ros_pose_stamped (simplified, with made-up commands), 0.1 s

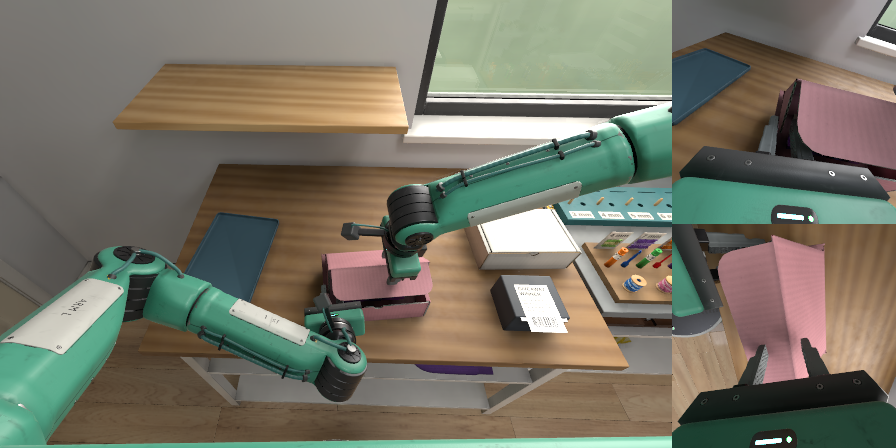R 496 -116 184, 21 2 -98, 97 9 21, 48. L 485 6 109, 91 8 -40, 11 -99 4, 18. Base. Head -1 49. Camera 134 -2 735, 66 -1 -75, -1 -100 0
right_pose: {position: {x: 0.4960, y: -0.1162, z: 0.1839}, orientation: {x: 0.671, y: 0.734, z: 0.078, w: 0.071}}
right_gripper: {position: 0.0476}
left_pose: {position: {x: 0.4845, y: 0.0065, z: 0.1093}, orientation: {x: -0.834, y: -0.056, z: -0.549, w: 0.011}}
left_gripper: {position: 0.0177}
base: {forward: 0.0000, left: 0.0000, turn_left: 0.000}
head: {pan: -0.012, tilt: 0.849}

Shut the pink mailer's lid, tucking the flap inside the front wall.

right_pose: {position: {x: 0.4962, y: -0.1163, z: 0.1836}, orientation: {x: 0.671, y: 0.734, z: 0.078, w: 0.071}}
left_pose: {position: {x: 0.4826, y: 0.0058, z: 0.1108}, orientation: {x: -0.834, y: -0.057, z: -0.548, w: 0.010}}
base: {forward: 0.0000, left: -0.0001, turn_left: 0.000}
